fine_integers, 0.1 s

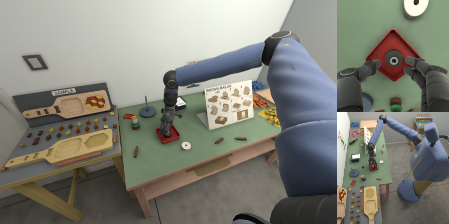R 715 -204 67, 4 6 -100, -75 66 1, 62, tips 0 -43 177, 15 42 178, -15 41 178. Base. Head -17 39. Camera 139 -31 700, 74 -23 -63, -30 -95 0
71532,-20408,6656,-12662,28093,622,6217,0,-4301,17662,1517,4187,17817,-1517,4145,17822,0,0,0,-3017,6790

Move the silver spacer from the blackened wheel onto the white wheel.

71536,-20404,7105,-12912,28647,10,6284,0,-4354,17665,1517,4248,17825,-1517,4256,17827,-8,-7,-5,-3011,6777
